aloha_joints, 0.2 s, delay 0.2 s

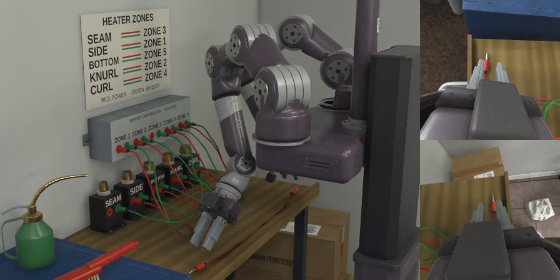R joints -9 54 43 112 66 -51 38, 261 -318 77, 9 -70 -70, -99 -13 0, 28. L joints -33 57 42 109 84 -40 41, 241 242 64, 10 70 -70, 99 -14 0, 28. Torso joints 866. Base. Camera -485 1351 680, 52 -82 -26, -85 -53 -1
[-0.578, 0.991, 0.736, 1.902, 1.473, -0.702, 0.716, 0.30, -0.155, 0.935, 0.757, 1.948, 1.148, -0.892, 0.657, 0.30, 0.866, 0.000, 0.000, 0.000]

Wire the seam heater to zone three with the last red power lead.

[-0.542, 1.045, 0.718, 1.856, 1.517, -0.688, 0.699, 0.30, -0.110, 1.032, 0.737, 1.849, 1.190, -0.859, 0.638, 0.30, 0.866, 0.000, 0.000, 0.000]
